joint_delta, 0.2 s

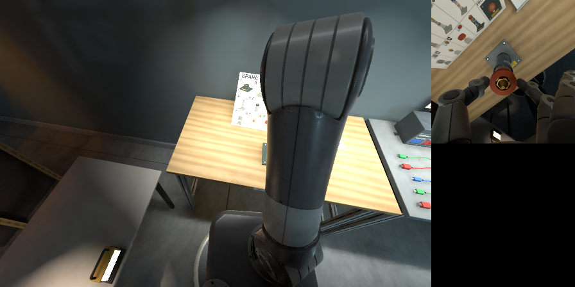R joints -35 21 -60 109 1 71 89, 522 -125 1052, 1 0 -100, -79 -61 0, 54, tips 0 -40 176, 30 121 160, 0 38 179, -30 124 157. Torso joints 747. Base. Head 4 55. Camera 12 162 1605, 58 4 -82, 7 -100 0

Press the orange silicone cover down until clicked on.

R500500500500500500500484t500502500i500502498m500496499r500497503 B500500500
